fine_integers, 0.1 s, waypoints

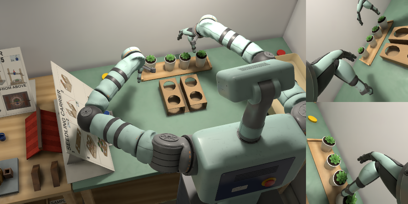R 699 -43 165, 0 0 -100, 92 40 0, 81, tips 12 -13 102, 18 92 103, 3 93 104. L 570 205 185, -1 1 -100, -93 36 2, 81, tips 13 13 101, 18 -92 103, 4 -92 104. Base. Camera -426 414 1363, 57 -15 -81, -24 -97 1
69907,-4264,16490,-17199,-26261,2,8060,1239,-1283,10207,1783,9169,10299,341,9269,10370,57017,20516,18508,17759,-25823,-215,8060,1303,1292,10141,1807,-9201,10274,362,-9188,10388,0,0,0

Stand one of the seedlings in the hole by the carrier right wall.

69907,-4264,13990,-17078,-26360,53,8060,1255,-1297,10203,1788,9172,10297,344,9267,10421,57017,20516,16508,17758,-25821,-215,8060,1311,1284,10143,1810,-9186,10280,366,-9130,10385,8,-11,3
